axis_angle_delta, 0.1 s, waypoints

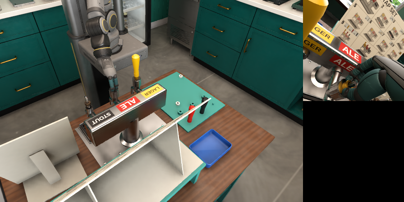R 420 -185 227, 0 0 -100, 94 -34 0, 12, tips 13 25 105, 20 50 106, 5 50 106. Base. Camera 968 -458 747, -54 46 -71, 63 77 2

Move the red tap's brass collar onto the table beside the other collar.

position: 0.0 0.0 3.0; gripper: 0.0; thumb: 0.1 0.8 -0.2; index: -0.1 -0.3 -0.1; middle: 0.0 -0.5 -0.2
